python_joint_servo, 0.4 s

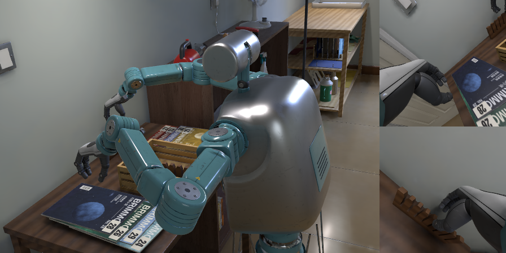R joints 110 19 -93 64 67 -66 50, 725 -118 131, 0 0 -100, 100 1 0, 34, tips 15 22 124, 21 71 125, 4 71 125. L joints 100 101 -62 136 81 -67 38, 443 381 219, 18 -3 -98, -98 2 -18, 30, tips 15 -24 124, 21 -69 125, 4 -69 126. Torso joints 175. Base. Camera -310 1218 842, 42 -81 -41, -90 -44 -6
right.servo_j([1.921, 0.327, -1.619, 1.116, 1.173, -1.151, 0.879])
right.gripper.move(0.034)
right.move_thumb(0.015, 0.022, 0.124)
right.move_index(0.021, 0.071, 0.125)
right.move_middle(0.004, 0.071, 0.125)
left.servo_j([1.748, 1.768, -1.074, 2.365, 1.419, -1.165, 0.669])
left.gripper.move(0.030)
left.move_thumb(0.015, -0.024, 0.124)
left.move_index(0.021, -0.069, 0.125)
left.move_middle(0.004, -0.069, 0.126)
torso.move(0.175)
base.move(0.000, 0.000, 0.000)

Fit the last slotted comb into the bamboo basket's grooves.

right.servo_j([1.880, 0.329, -1.674, 1.124, 1.149, -1.084, 0.923])
right.move_index(0.021, 0.071, 0.126)
left.servo_j([1.746, 1.767, -1.076, 2.365, 1.417, -1.163, 0.669])
left.move_middle(0.005, -0.069, 0.126)
